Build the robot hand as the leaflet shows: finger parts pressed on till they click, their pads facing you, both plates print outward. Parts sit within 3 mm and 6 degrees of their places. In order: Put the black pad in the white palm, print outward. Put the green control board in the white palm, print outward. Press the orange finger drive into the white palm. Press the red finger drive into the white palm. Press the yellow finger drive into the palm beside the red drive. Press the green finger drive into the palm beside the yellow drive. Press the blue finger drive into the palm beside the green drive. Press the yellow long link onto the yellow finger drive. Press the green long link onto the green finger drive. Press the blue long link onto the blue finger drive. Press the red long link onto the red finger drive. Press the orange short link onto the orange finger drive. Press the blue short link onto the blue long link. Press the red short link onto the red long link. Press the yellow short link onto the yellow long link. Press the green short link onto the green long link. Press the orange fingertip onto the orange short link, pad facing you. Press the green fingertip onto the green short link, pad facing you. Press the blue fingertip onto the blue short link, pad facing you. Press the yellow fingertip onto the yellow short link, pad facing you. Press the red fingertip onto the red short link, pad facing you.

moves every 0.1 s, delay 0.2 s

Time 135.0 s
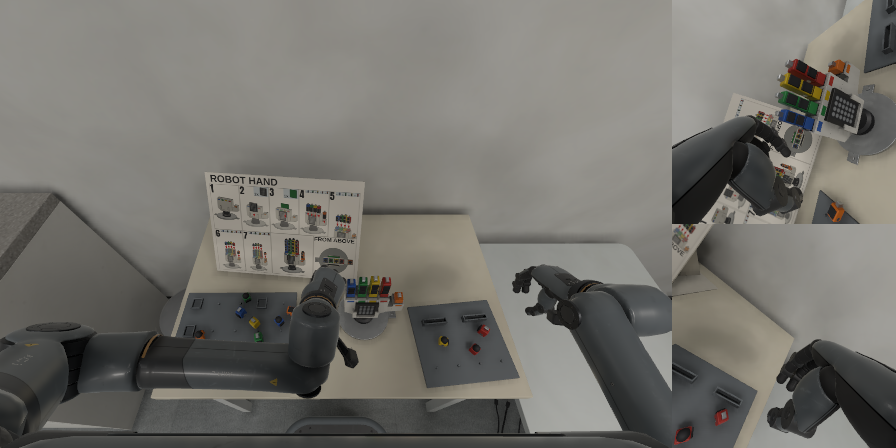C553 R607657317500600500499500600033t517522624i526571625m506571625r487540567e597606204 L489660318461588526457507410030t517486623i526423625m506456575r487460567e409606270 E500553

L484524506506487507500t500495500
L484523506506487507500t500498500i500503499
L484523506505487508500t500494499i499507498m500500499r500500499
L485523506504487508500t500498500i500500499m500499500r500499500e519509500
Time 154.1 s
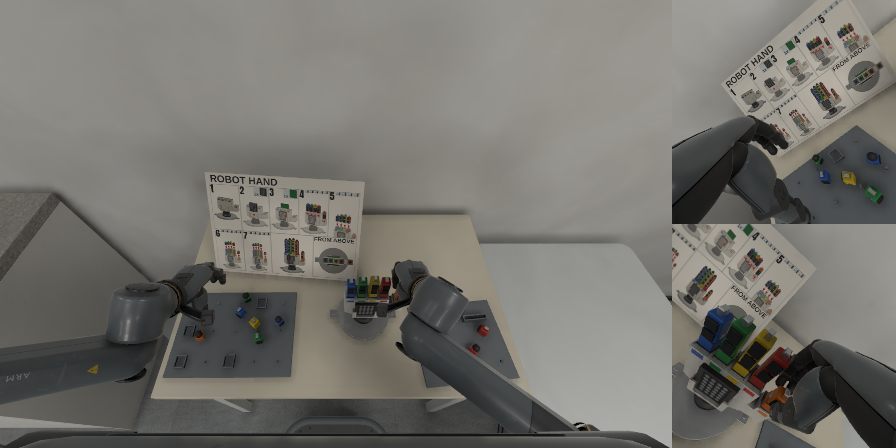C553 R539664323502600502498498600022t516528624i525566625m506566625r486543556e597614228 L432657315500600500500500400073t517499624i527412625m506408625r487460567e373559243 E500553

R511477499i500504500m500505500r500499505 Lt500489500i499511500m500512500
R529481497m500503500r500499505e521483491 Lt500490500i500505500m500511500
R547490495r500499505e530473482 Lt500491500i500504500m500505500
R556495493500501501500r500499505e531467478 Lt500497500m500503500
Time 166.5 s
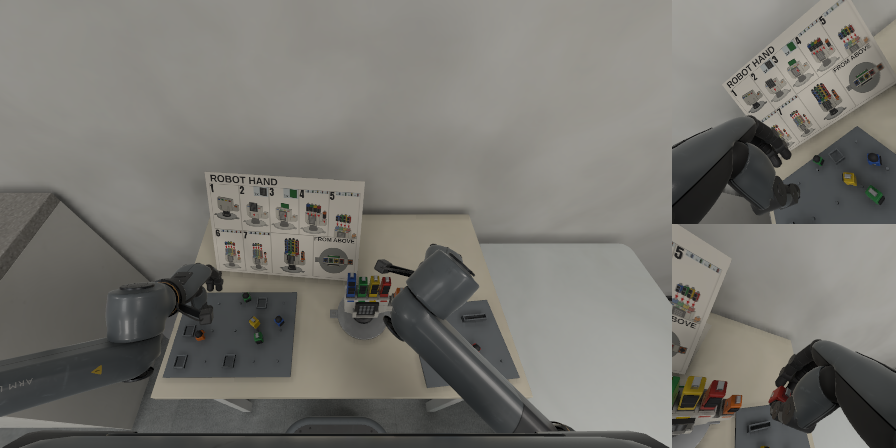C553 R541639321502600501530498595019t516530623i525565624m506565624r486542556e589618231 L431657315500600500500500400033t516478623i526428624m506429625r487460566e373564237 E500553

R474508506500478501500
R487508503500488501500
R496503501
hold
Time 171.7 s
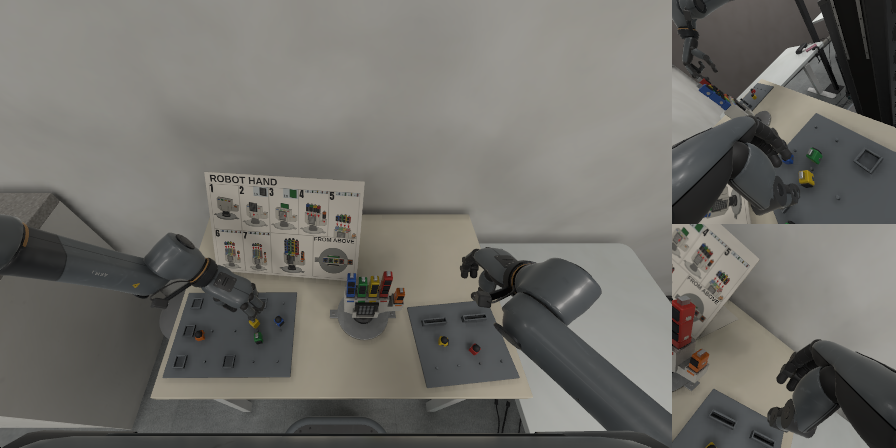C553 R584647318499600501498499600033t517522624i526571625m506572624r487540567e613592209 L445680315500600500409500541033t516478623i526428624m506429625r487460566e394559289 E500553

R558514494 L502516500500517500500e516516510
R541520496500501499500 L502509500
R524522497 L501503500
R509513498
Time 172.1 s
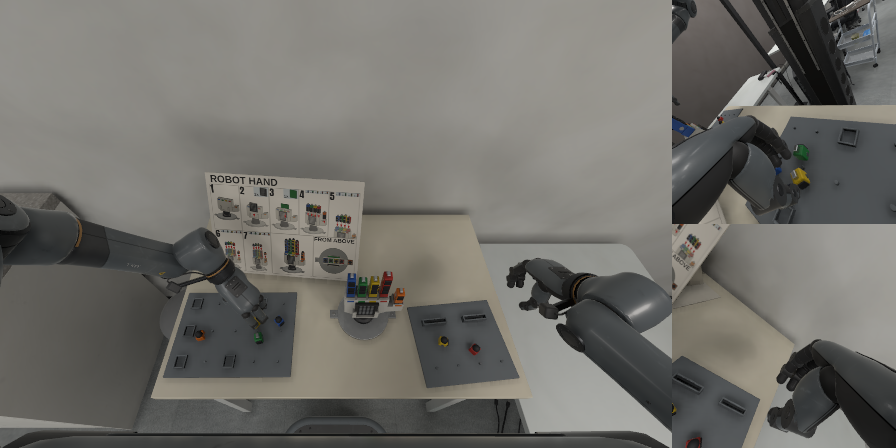C553 R604653316500600500499500600033t517522624i526571625m506572624r487540567e617583205 L446685315500600500420500560033t516478623i526428624m506429625r487460566e401566293 E500553

L499500500500500500500
hold
hold
L500508499
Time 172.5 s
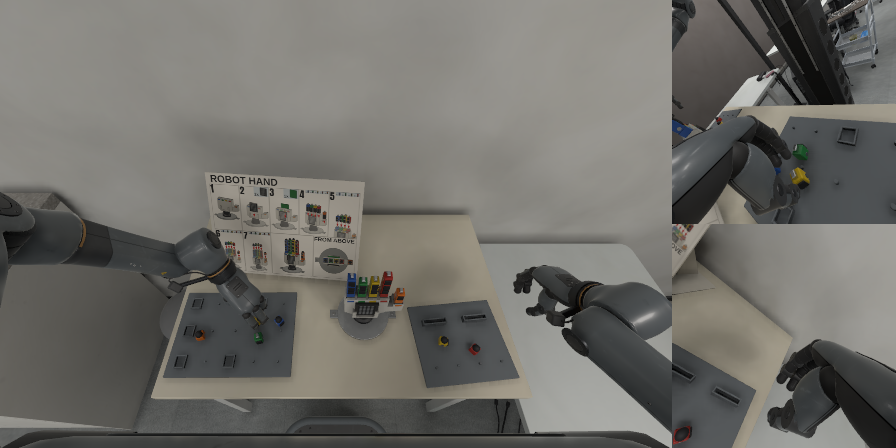C553 R607657316500600500500500600033t517522624i526571625m506572624r487540567e617584206 L446685316500600500420500560033t516478623i526428624m506429625r487460566e401566294 E500553

L500516499501500501500
L500519499
L500518500t501498500i500502500m500503499
L500511500t501492500i499508500m500509499
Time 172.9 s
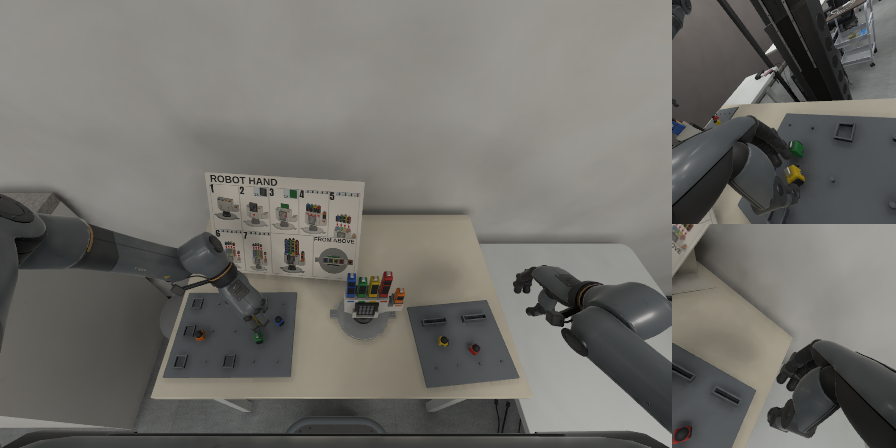C553 R606657316501600500500500600033t517522624i526571625m506572624r487540567e616584206 L446692315499600500420499560033t516478623i526428624m506429625r487460566e403571294 E500553

Lt500489500i499511500m500511500
Lt500499500i500501500m500500501
Lt500496499i500501499m500500499r500500499
Lt501491498i500502499m500502498r500500497
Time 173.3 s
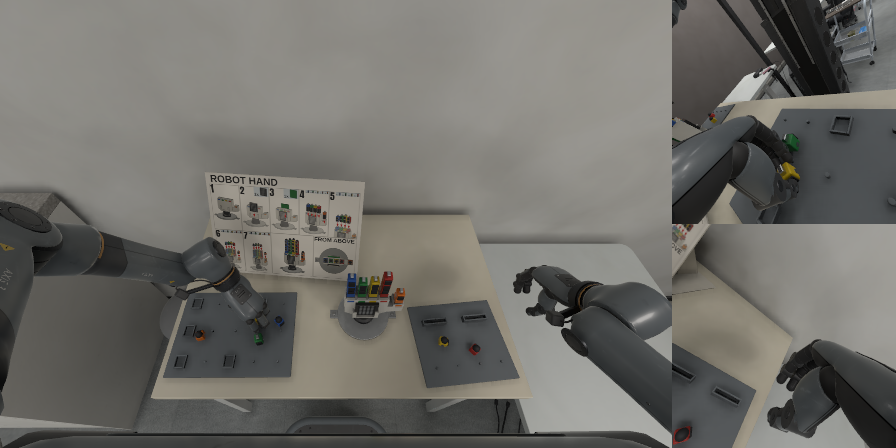C553 R606657316501600500500500600033t517522624i526571625m506572624r487540567e616584206 L446694315499600500420499560021t516473624i525435625m506436625r487460566e404573293 E500553

L500498500500499500500t501487497i499507499m500507498
L504485501500493500500r500500497
L511471501500486500500i499507498r500500497
L524464501500477499500t501489497i499507498m500506498
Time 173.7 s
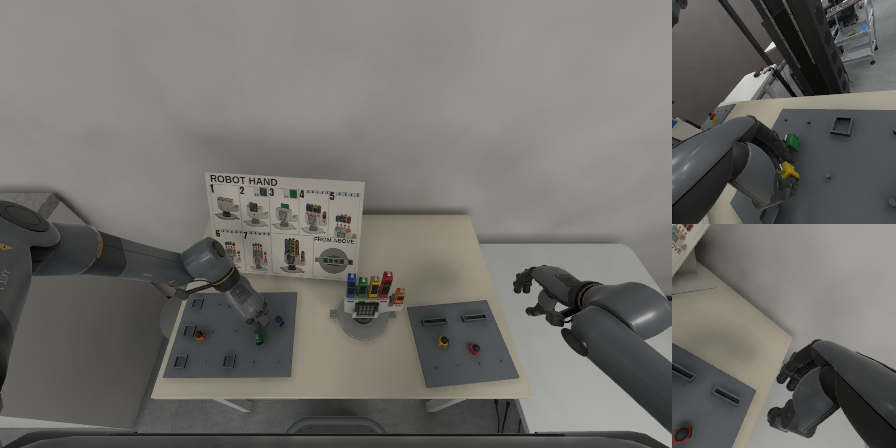C553 R606657316501600500500500600033t517522624i526571625m506572624r487540567e617584205 L447691315499600500417499556019t517470623i525435625m506436624r487460563e402571293 E500553

L537461502500469499500r500500497
L543460503500465500500t501488497
L545459504500463499500r500499497
L545459504500463499500
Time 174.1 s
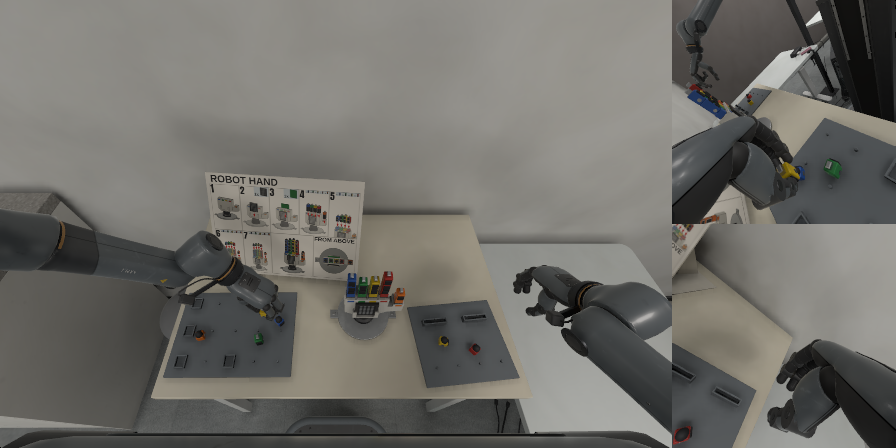C553 R607657316501600500500500600033t517522624i526571625m506572624r487540567e617584206 L461674317499600500401499516018t517470623i525435625m506436624r487460560e395559290 E500553

L545460504500464499500
L545460504501464499500r500499499
L545459503501463500500
L545459503501463500500
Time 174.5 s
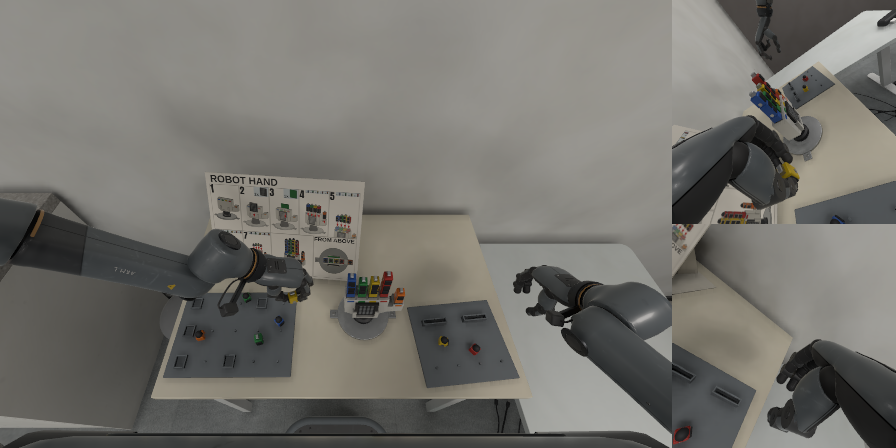C553 R607657316501600500500500600033t517522624i526571625m506572624r487540567e617584206 L481656319501600500408501461018t517470623i525435625m506436624r487458558e395550290 E500553

L546460504501464500500
L547462504501464500500
L549466504501464500500e552502531
L553478505501464500500e565510534
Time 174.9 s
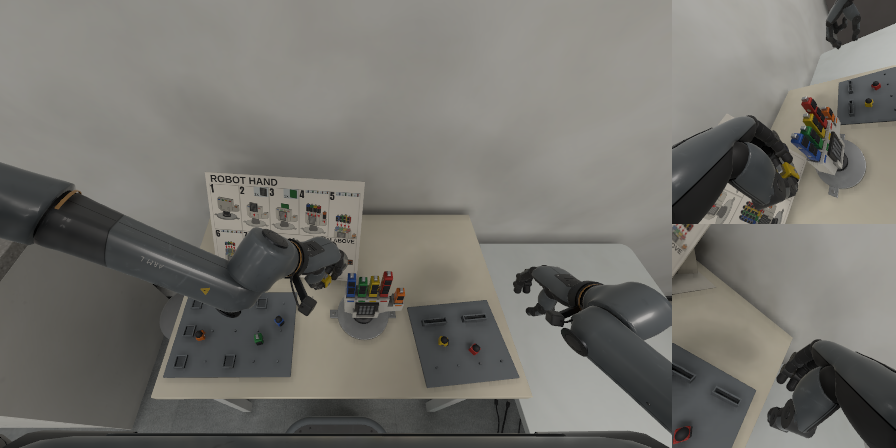C553 R607657316501600500500500600033t517522624i526571625m506572624r487540567e617584206 L503637321501600501448501415018t517470623i525435625m506436624r487458557e406547300 E500553

R501500500 L554493504501466501500e573520527
L540511502501472501500e561526516
L521523500501480500500e541526506
L508518500501489500500e520520501
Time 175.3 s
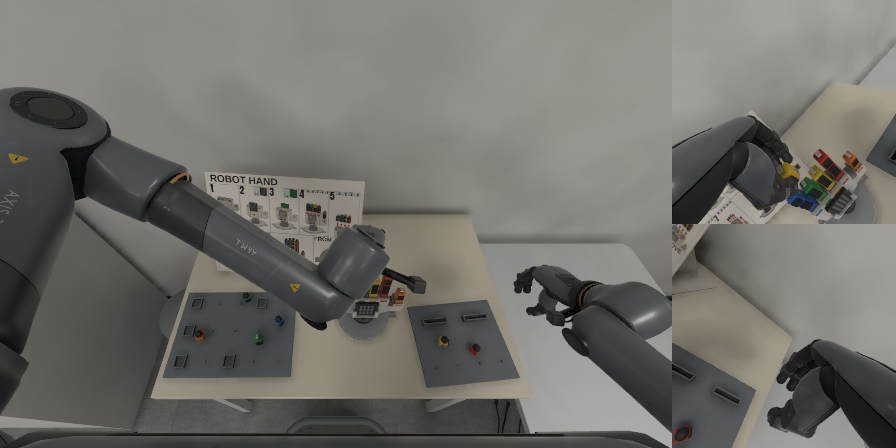C553 R606657316500600500500500600033t517522624i526571625m506572624r487540567e616584205 L520635322500600501488501401018t517470623i525435625m506436624r487458557e433553310 E500553

Le507508500
L499501500
hold
hold
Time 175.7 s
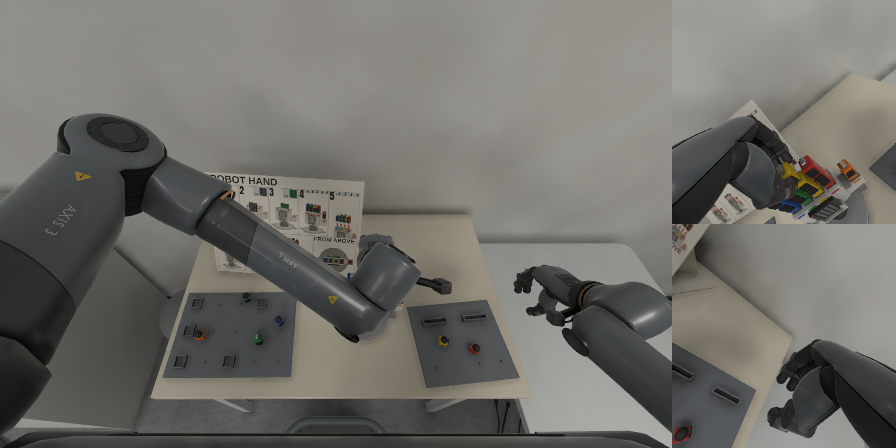C553 R607656316501600500500500600033t517522624i526571625m506572624r487540567e617584206 L522639322499600502498502400018t517470623i525435625m506436624r487458557e439558311 E500553

hold
hold
L500500500
hold
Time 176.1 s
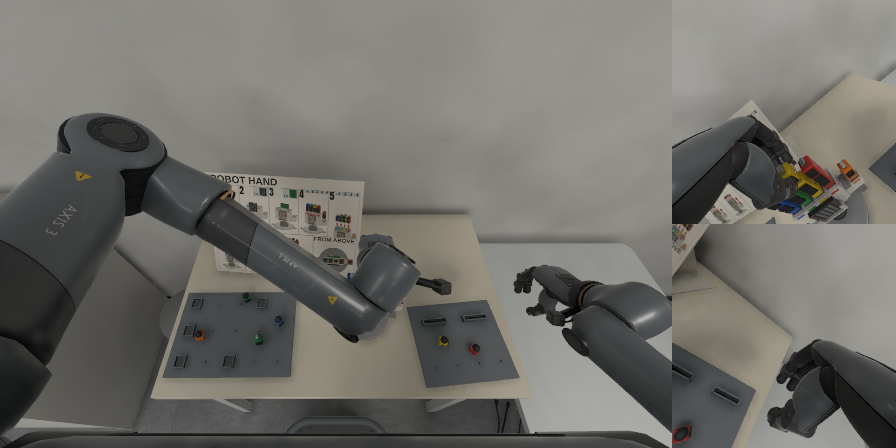C553 R606657316500600500500500600033t517522624i526571625m506572624r487540567e616584205 L522640322499600502498502400018t517470623i525435625m506436624r487458557e438558311 E500553

hold
hold
hold
L500500499e491519496
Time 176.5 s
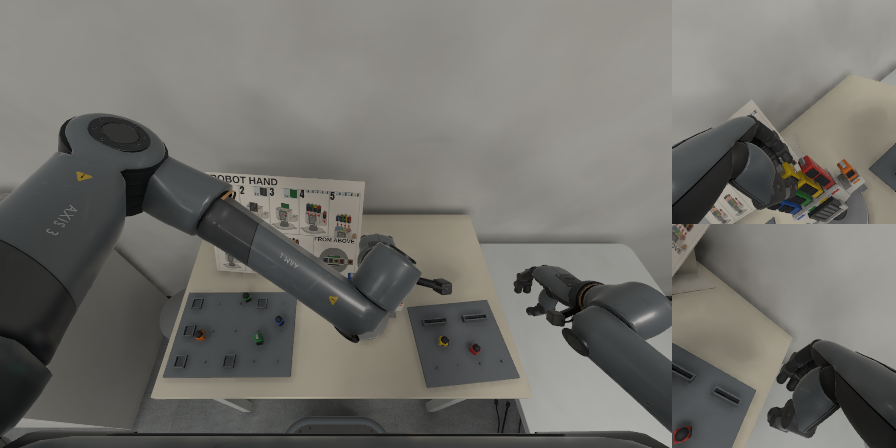C553 R607656316501600500500500600033t517522624i526571625m506572624r487540567e616584205 L523640322499600502498502400018t517470623i525435625m506436624r487458557e439558311 E500553

L500500499e484540490
Le484547486
L500500500e487546483
L501500500500500499500e490546479
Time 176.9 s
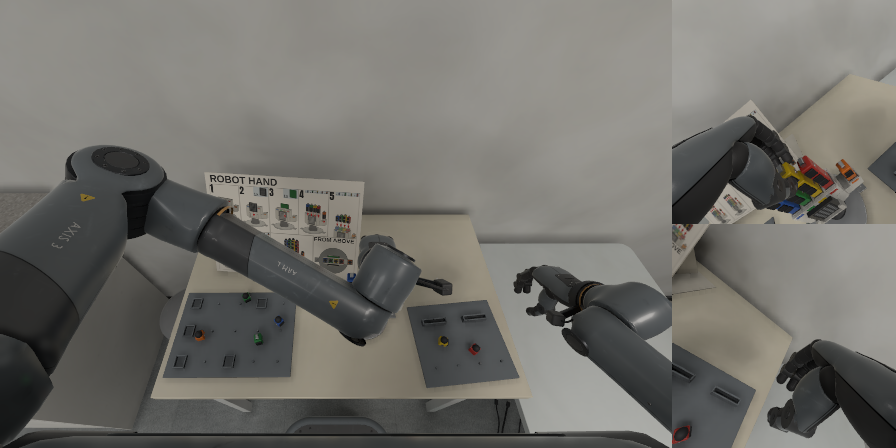C553 R607657316501600500500500600033t517522624i526571625m506572624r487540567e617584205 L523640322499600502498502400018t517470623i525435625m506436624r487458557e434572307 E500553

Le493544476
Le497543474
Le500541472
Le504539470
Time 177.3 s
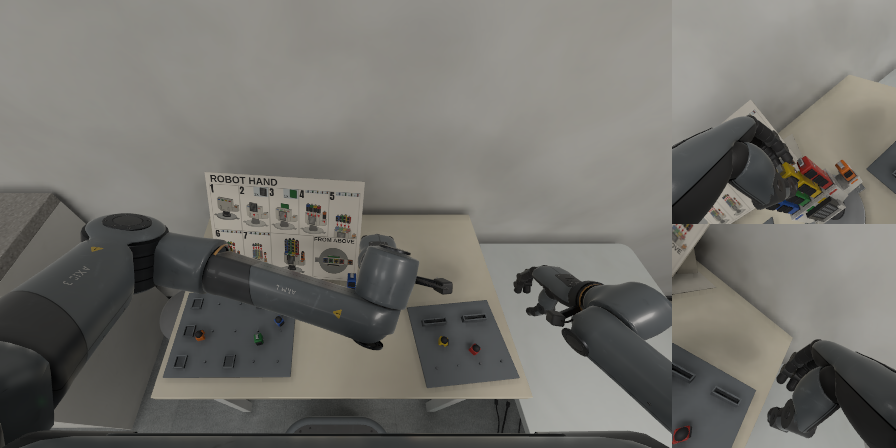C553 R607657316500600500500500600033t517522624i526571625m506572624r487540567e616584206 L523640322500600501498501400018t517470623i525435625m506436624r487458557e431591297 E500553

Le507536468
L501500500e510534466
Le512532465
L501500499e515529464
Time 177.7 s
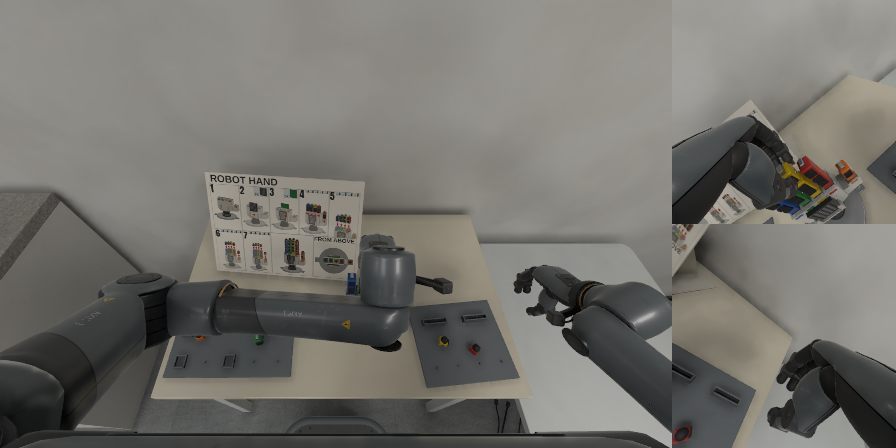C553 R607657316501600500500500600033t517522624i526571625m506572624r487540567e617584205 L523640322500600501498501400018t517470623i525435625m506436624r487458557e434607283 E500553

Le517526462
L500499500e519522462
Le514514473
hold
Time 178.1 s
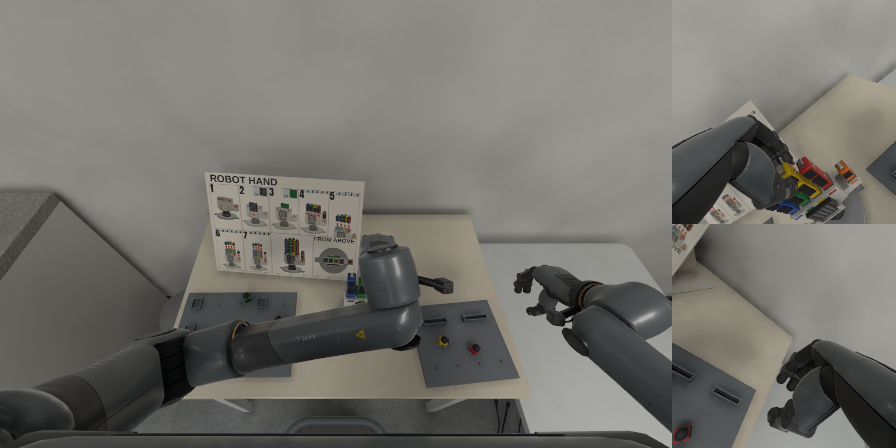C553 R607656316501600500500500600033t517522624i526571625m506572624r487540567e617584205 L522640322500600501498501400018t517470623i525435625m506436624r487458557e441619267 E500553

hold
hold
L499501501500502501500
L498502502500504502500
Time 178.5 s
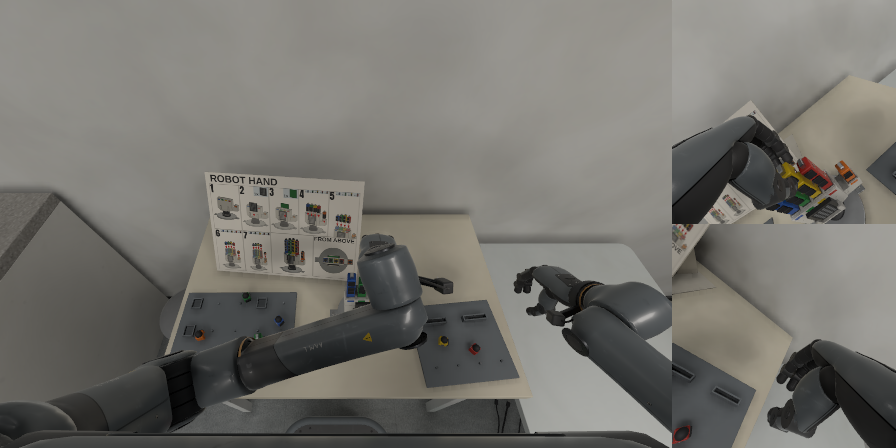C553 R607657316501600500500500600033t517522624i526571625m506572624r487540567e617584205 L522640322500600501498501400018t517470623i525435625m506436624r487458557e443620264 E500553

L499504501
L499505500
L499506500
L500505500
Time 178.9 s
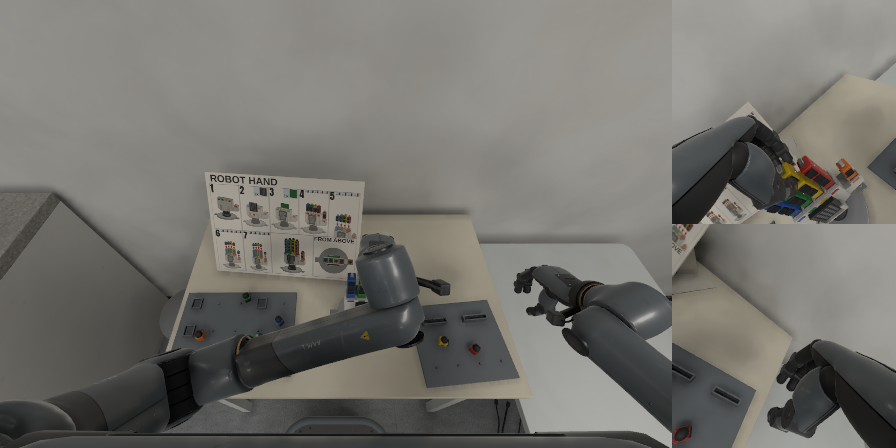C553 R607656316501600500500500600033t517522624i526571625m506572624r487540567e617584206 L522641323498600502494501400018t517470623i525435625m506436624r487458557e441620265 E500553

L500504500
hold
hold
hold
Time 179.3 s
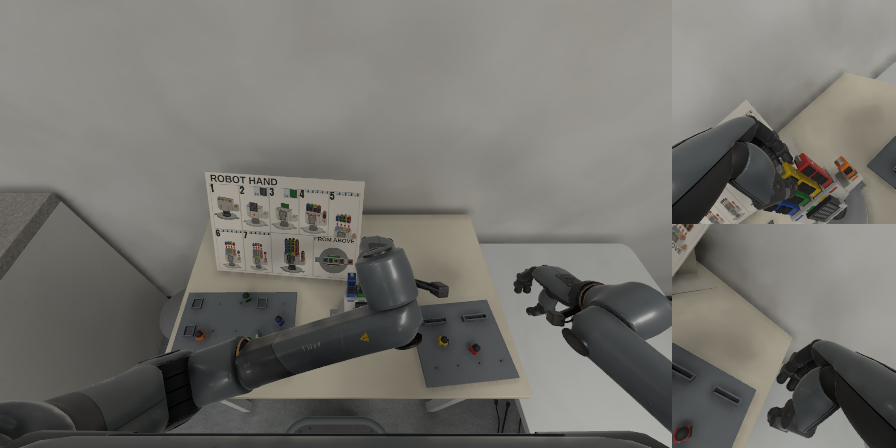C553 R607656316501600500500500600033t517522624i526571625m506572624r487540567e617584206 L522643323498600501494501400018t516471623i525436625m506436624r487458557e441620265 E500553

L499503500t502485496i499508498m500507497
L499505500t503477492i499512496m500512495
L499507500t503474490i499514495m500513494
L499509500t503473490i499514495r500499499
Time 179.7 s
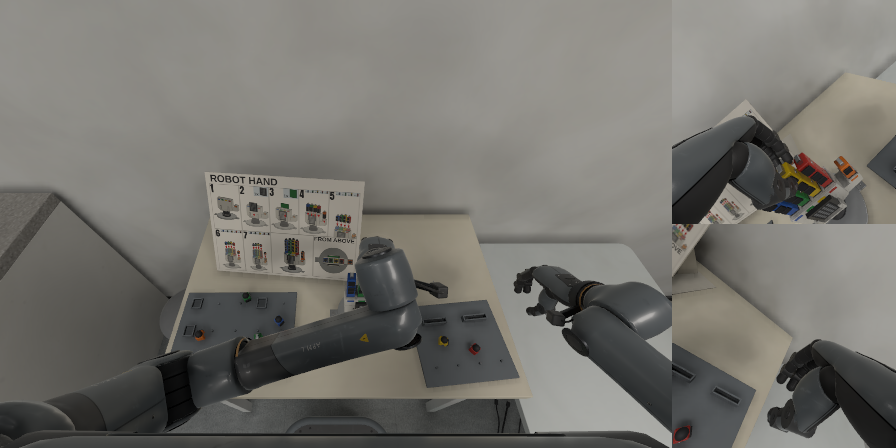C553 R607656316501600500500500600033t517522624i526571625m506572624r487540567e617584206 L522643323498600502494502400017t516470623i525436624m506437624r487458557e441620264 E500553

L499511500
L499513501
Lm500513495
hold
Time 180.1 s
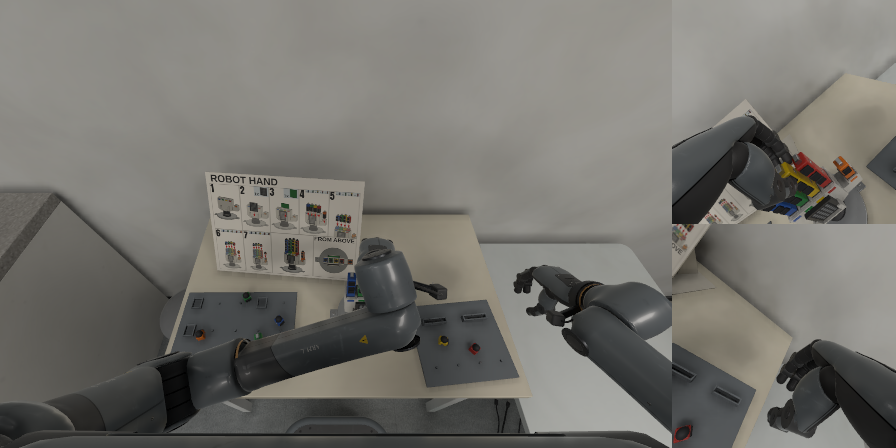C553 R607656317501600501500499600033t517522624i526571625m506572624r487540567e617584206 L522644324499600503494502400017t516470623i525437624m506437623r486457556e441620265 E500553

L498508501
L498504501
L499501501
L499497501
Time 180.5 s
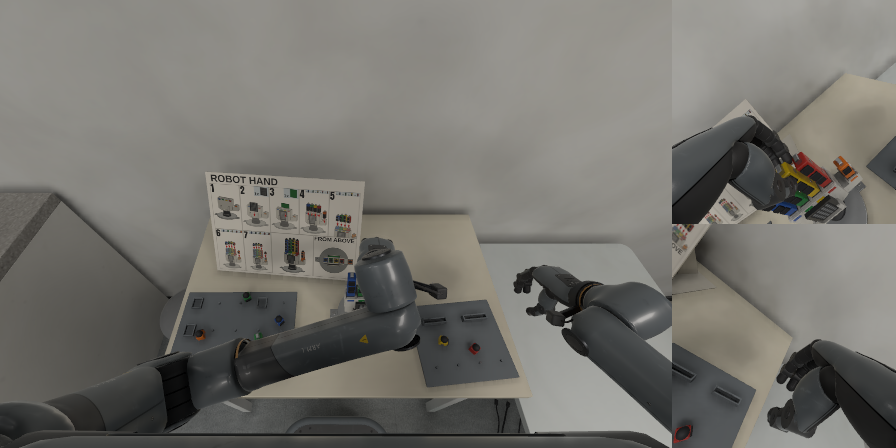C553 R607657316500600500500500600033t517522624i526571625m506572624r487540567e616584206 L522643323498600502494502400017t516470623i525436624m506437624r486457556e441620264 E500553

hold
hold
hold
Lt502486496i499507498m500507497
Lt500501500i500501500m500501500
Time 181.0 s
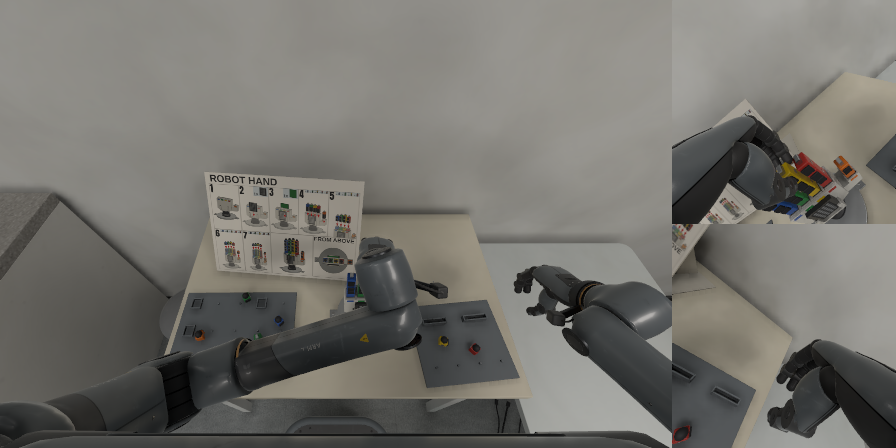C553 R607656316500600500500500600033t517522624i526571625m506572624r487540567e616584205 L522643323498600501494501400020t517472624i525436624m506437625r486457556e441620264 E500553

L499499500i500499500m500499500
L499500500t500501500i500498500m500498500
L499499500t500501500i500498500m500498500
L498496500t500502500i500497500m500497500
L494485499500499500500t500506500i501494500m500494500r500502504
L486477496500498500500t500505500i500496500m500494500r500503506
L467483491500496499500t500503500i500497500r500503507
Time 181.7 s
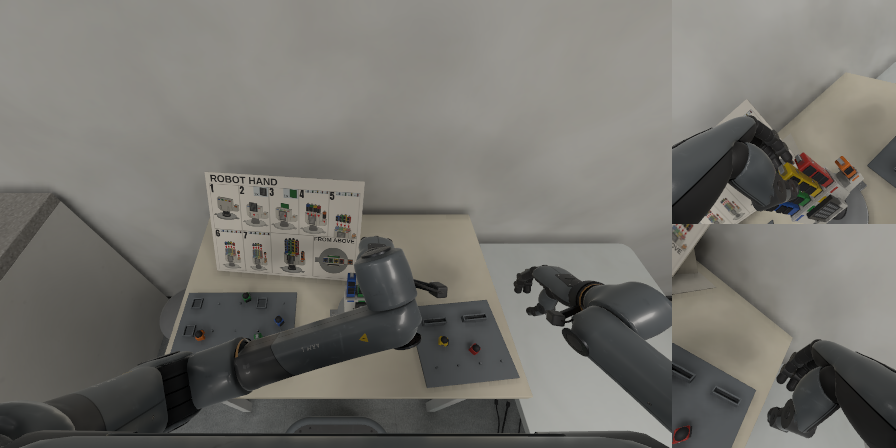C553 R607656316501600500500500600033t517522624i526571625m506572624r487540567e617584205 L521640323498600502495501400027t517475624i525432624m506433625r486457557e441620264 E500553

L448496487499494499500r500501506e460502478
L440507485499494500500r500500504
L440516486500494500500
L445528487500493500500r500500502
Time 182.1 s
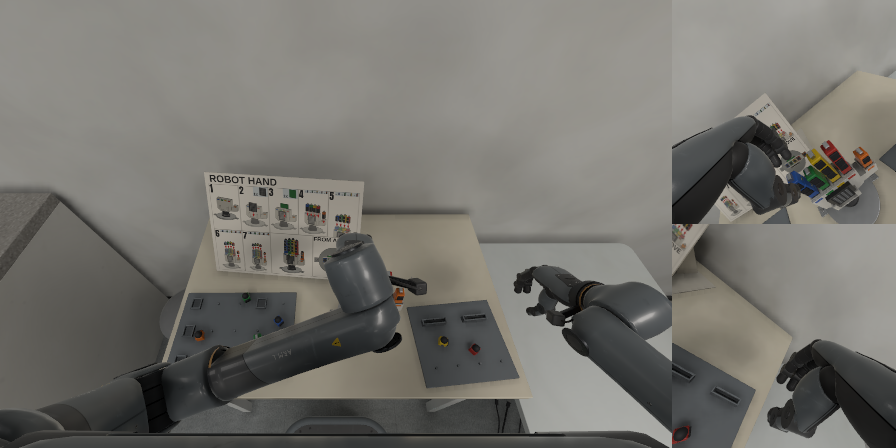C553 R607657316500600500500500600033t517522624i526571625m506572624r487540567e616584206 L501637318499600501502501400033t517478624i526429625m506429625r487460565e426620255 E500553

L451537488499493500500r500500501
L455542488499493500500e463484463
L455544489500493500500e467481467
L455545489500493500500e472481469
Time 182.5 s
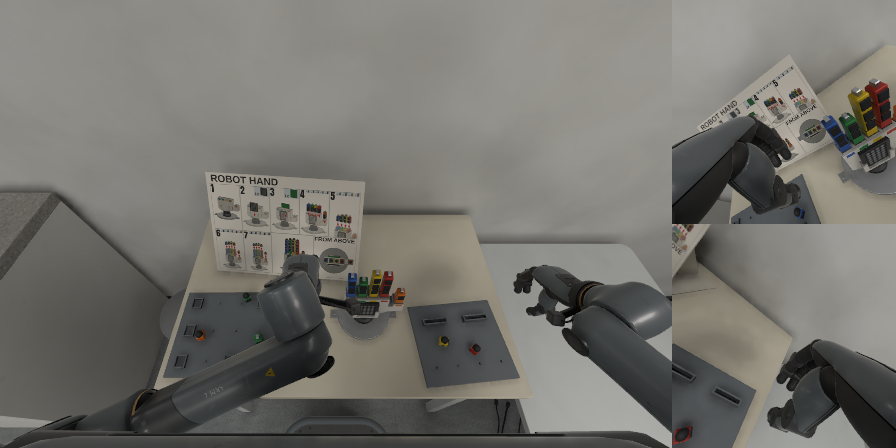C553 R607657316500600500500500600033t517522624i526571625m506572624r487540567e617584206 L479652312500600500512501401033t517478624i526429625m506429625r487460567e408616237 E500553

L455545489500493500500
L455544489500493500500
L459543490500494500500
L471539492500495500500
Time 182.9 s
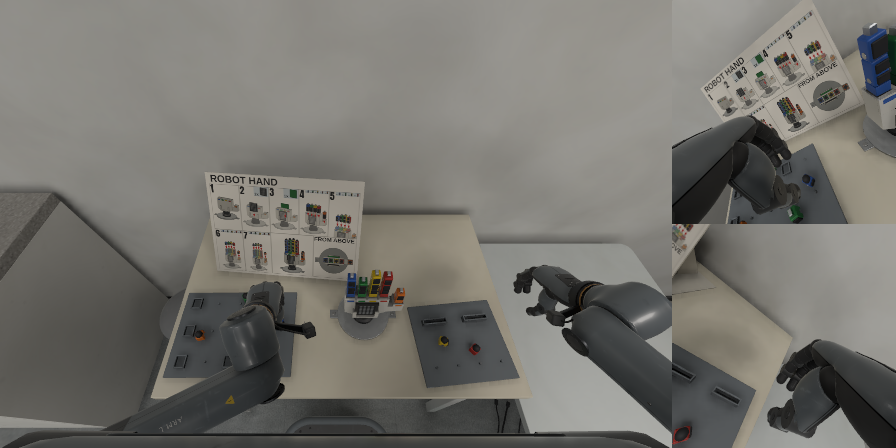C553 R607657316501600500500500600033t517522624i526571625m506572624r487540567e617584206 L462669308500600500521500402033t517478624i526429625m506429625r487460567e398608225 E500553

L483533495e500499495
L493520498500498500500e501501500
L498507500500499500500
hold
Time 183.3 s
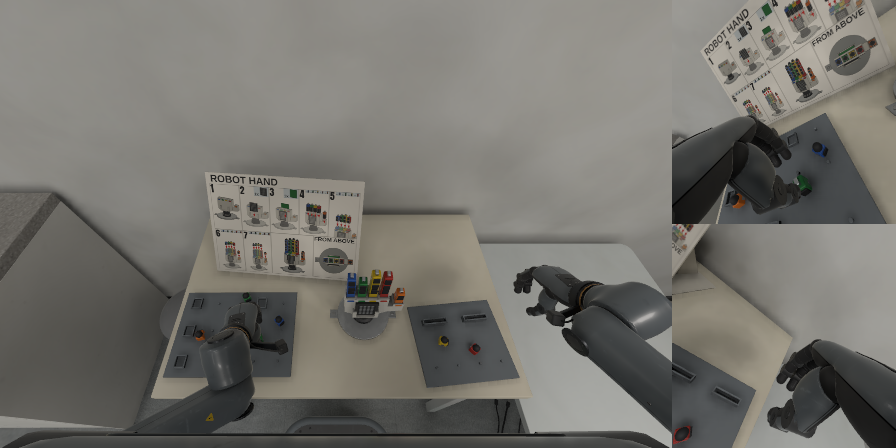C553 R607657316501600500500500600033t517522624i526571625m506572624r487540567e617584206 L451685305500600500527500404033t517478624i526429625m506429625r487460567e397606221 E500553

hold
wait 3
L499499501
hold
hold
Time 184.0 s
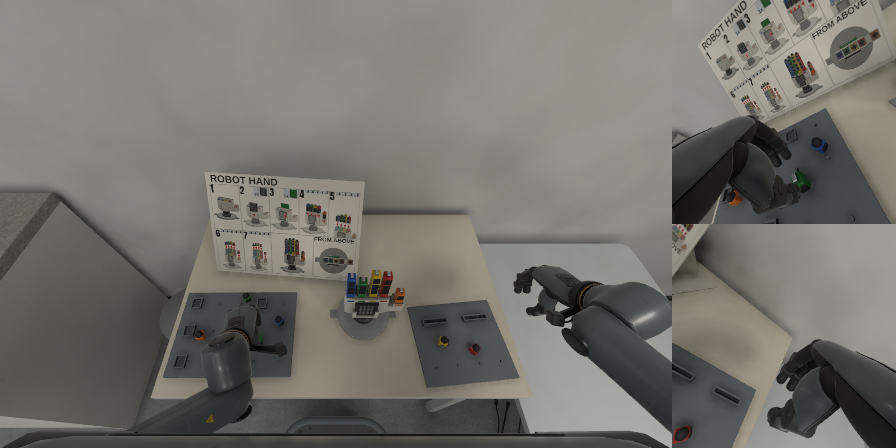C553 R607657316501600500500500600033t517522624i526571625m506572624r487540567e617584205 L451685305500600500527500404033t517478624i526429625m506429625r487460567e397606222 E500553

hold
L501506498500497500500
L501513496500495500500
L501514496
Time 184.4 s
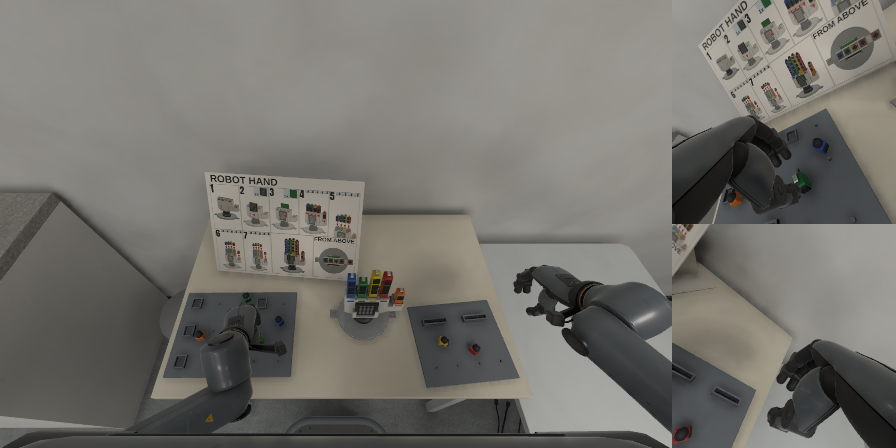C553 R607657316501600500500500600033t517522624i526571625m506572624r487540567e617584206 L451686305500600500529500404033t517478624i526429625m506429625r487460567e398607221 E500553

L501513498
L500512500
L500511501t500497500i500502500m500503500
L500507500t500491500i499508500m500509500
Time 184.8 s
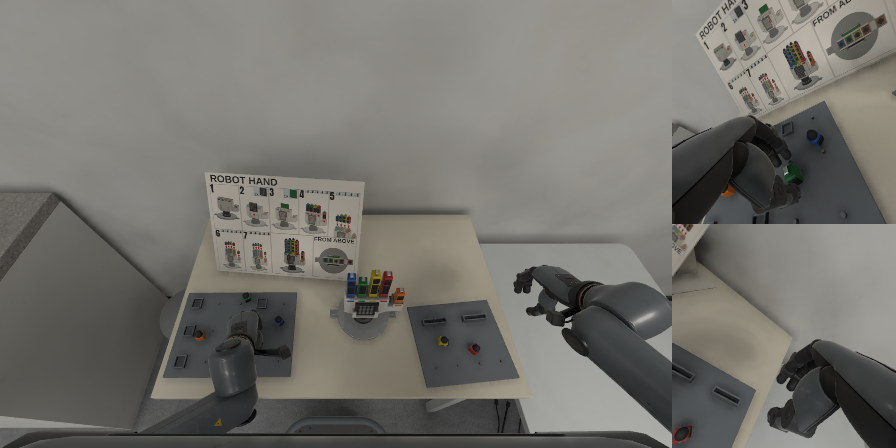C553 R607657316501600500500500600033t517522624i526571625m506572624r487540567e617584206 L451692304500600500532500405033t517478624i526429625m506429625r487460567e401609221 E500553

Lt500493500i499506500m500506500
Lt500495499i500502500m500502499r500500499
Lt501492498i500503499m500503498r500500497
Lt501488496i500505498m500506497
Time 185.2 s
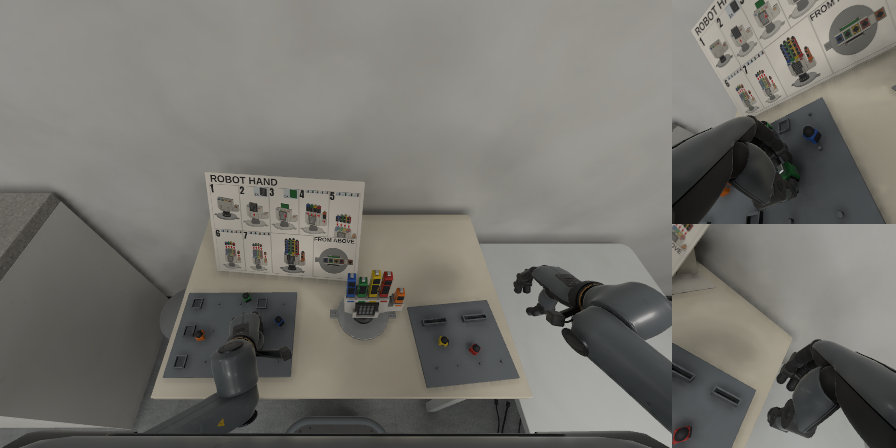C553 R607657316501600500500500600033t517522624i526571625m506572624r487540567e617584206 L451693304500600500532500405021t517472623i525434625m506434624r487460566e401610221 E500553

L500498500t501489497m500506498r500500497
L504484502500501500500i500506498r500500497
L511469504500502500500r500500497e493496503
L524460507500504500500r500500497e497500509
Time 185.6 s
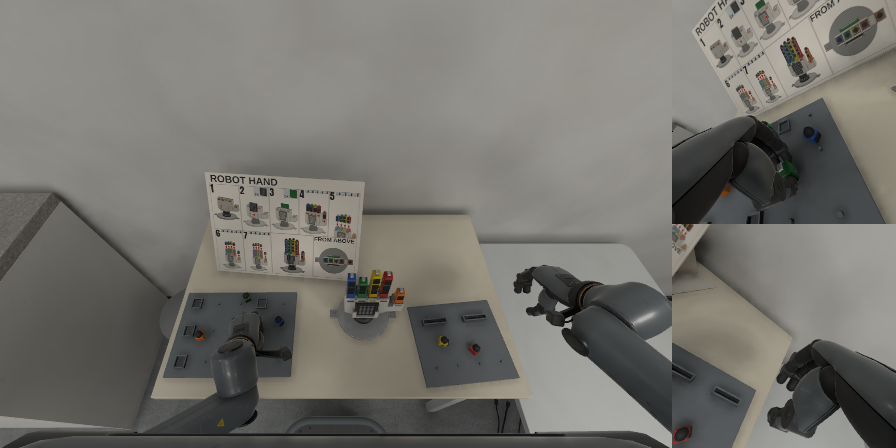C553 R607657316501600500500500600033t517522624i526571625m506572624r487540567e617584205 L452691304500600500531500405019t517470623i525435624m506435624r487460563e401609221 E500553

L536456510500506500500i500505499r500500497e506507514
L542453512500507500500e512512518
L543453512500507500500r500499498e516514522
L542453511500507500500e520515526
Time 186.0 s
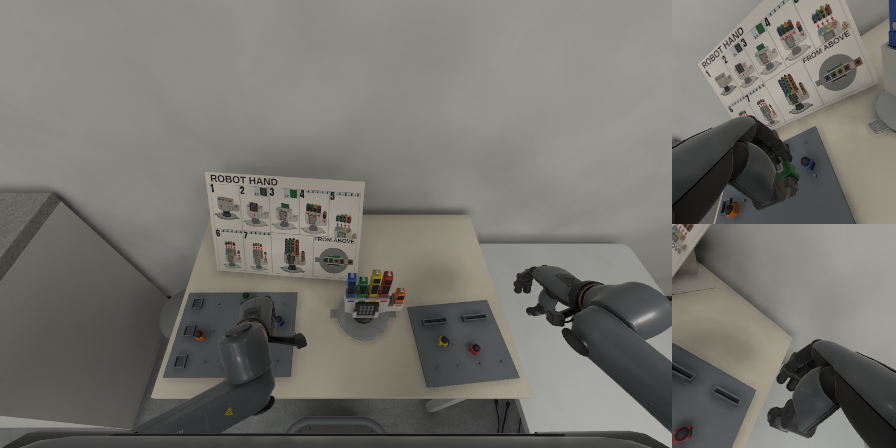C553 R607657316501600500500500600033t517522624i526571625m506572624r487540567e617584206 L465672308500600501524501403019t517470623i525435624m506435624r487460559e402612226 E500553

L542453512501507500500e524515530
L542453512500507500500r500499499e529515533
L542453512500507500500e533513536
L544455512500506500500e537510539
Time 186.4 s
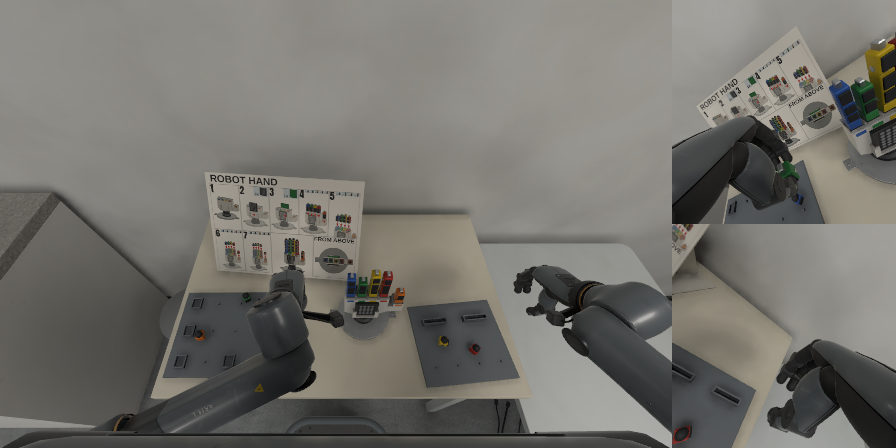C553 R607656316501600500500500600033t517522624i526571625m506572624r487540567e617584206 L484651314500600501513501401019t517470623i525435624m506435624r487459558e413618239 E500553

L546459513500506500500e541507541
L550471514500507500500
L551487513500507500500
L538508510501505500500
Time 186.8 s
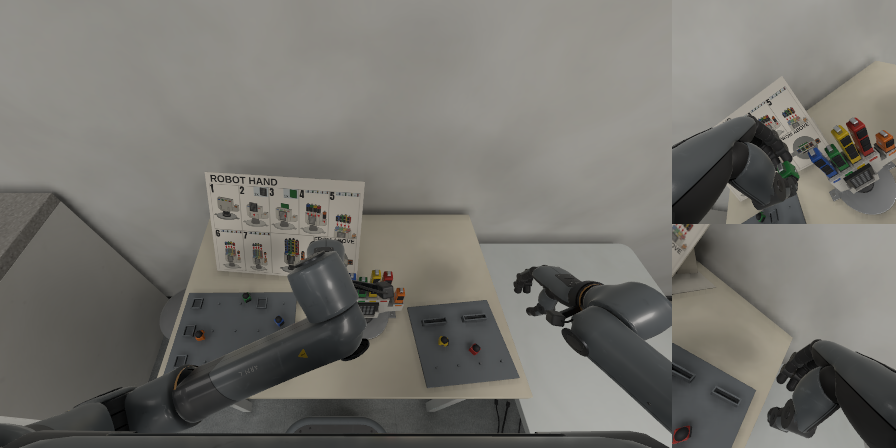C553 R607657316501600500500500600033t517522624i526571625m506572624r487540567e617584205 L504635319500600501504501400019t517470623i525435624m506435624r487458557e430621256 E500553

L520523506501504500500
L506519502
hold
hold
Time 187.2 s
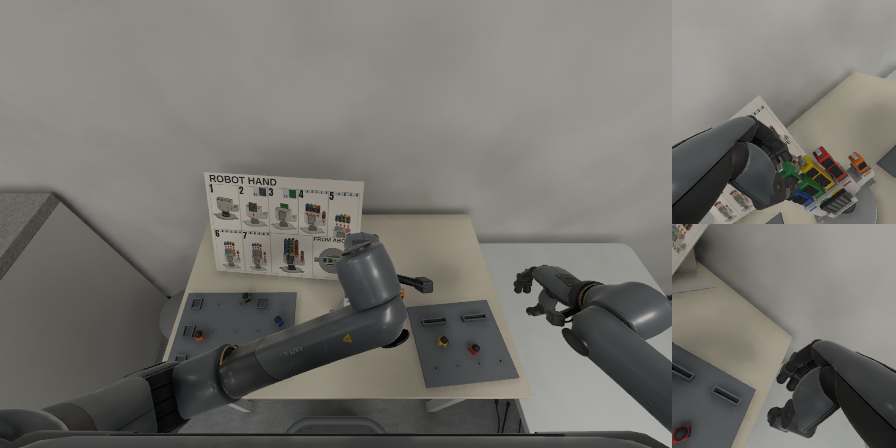C553 R606657316500600500500500600033t517522624i526571625m506572624r487540567e616584205 L515640322499600502497502400019t517470623i525435624m506435624r487458557e437621260 E500553

L500501500
L501501500500499499500
L501503500500498499500
L500504500500497499500
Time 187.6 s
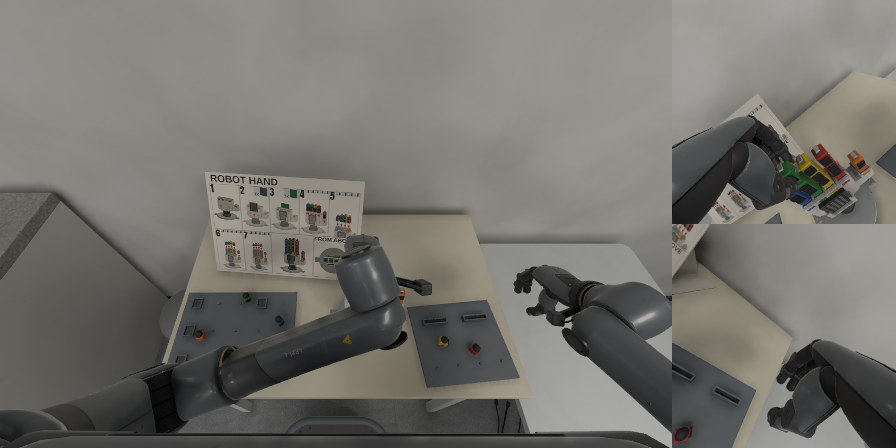C553 R607657316500600500500500600033t517522624i526571625m506572624r487540567e616584205 L515641322501600502498502400019t517470623i525435624m506435624r487458557e437621260 E500553

L499505500500497499500
L499505500
L500506500
L500506500
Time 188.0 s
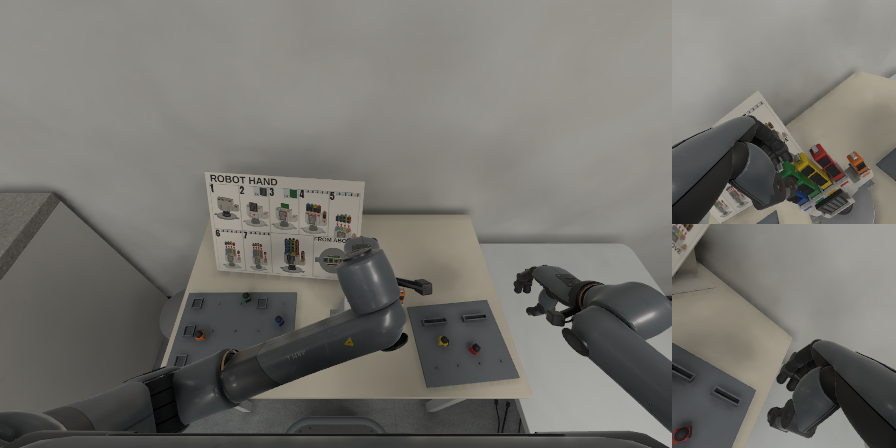C553 R607656316501600500500500600033t517522624i526571625m506572624r487540567e617584206 L515643322502600502502502400019t517470623i525435624m506435624r487458557e438622259 E500553

hold
hold
hold
L500502500500502500500t501483495i499509498m500509498r500499500
